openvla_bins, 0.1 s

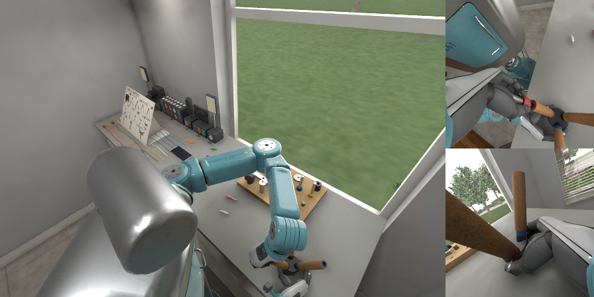R 254 434 772, 8 -33 94, 100 -1 -9, 60, tips 15 9 124, 24 85 126, 7 84 125. L 147 336 634, 48 55 69, 85 -47 -22, 18, tips 15 -29 125, 24 -61 125, 6 -64 126. Base. Camera 863, -6 -76 -65

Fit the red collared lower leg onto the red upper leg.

128 128 128 128 128 128 119 128 128 128 128 128 128 128 128 128 128 128 129 128 128 128 8 128 128 128 128 128 128 128 128 128 128 128 128
